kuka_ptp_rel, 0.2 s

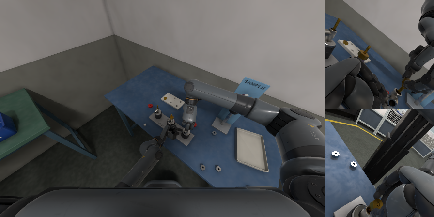R joints 51 51 -59 102 105 -101 -106, 434 -151 145, -2 -2 -100, -97 24 2, 17, tips 16 28 124, 25 63 125, 6 62 124, -14 43 56. L joints -15 10 -42 105 37 -12 40, 426 -106 89, 9 -96 -26, -100 -9 0, 0, tips 23 -44 81, 24 -47 124, 6 -44 75, -13 -40 67. Torso joints 799. Base. Head 0 52. Camera 125 0 697, 62 0 -79, 0 -100 0

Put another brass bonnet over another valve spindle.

R: PTP_REL {A1 -0.56, A2 -0.59, A3 -0.56, A4 -0.77, A5 -1.00, A6 0.57, A7 -0.68}
R: GRIP(1.9)
L: PTP_REL {A1 0.14, A2 -0.90, A3 -0.21, A4 -0.90, A5 -0.36, A6 0.22, A7 -0.27}
